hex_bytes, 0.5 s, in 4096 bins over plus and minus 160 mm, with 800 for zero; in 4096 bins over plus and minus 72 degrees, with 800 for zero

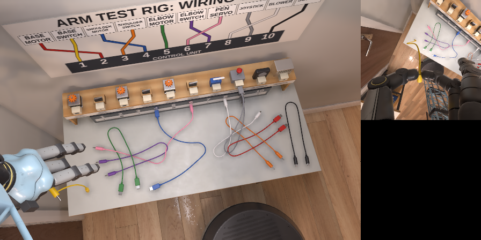R -291 680 58, 6 100 3, 78 -6 62, 5, tips 0 -17 159, 30 98 175, 0 11 159, -30 98 176. Base. Camera 1157, 0 96 30, 100 0 0

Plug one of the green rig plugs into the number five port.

AA1806A2A80280F80EFFF800800800800800800800800800800800800800800800
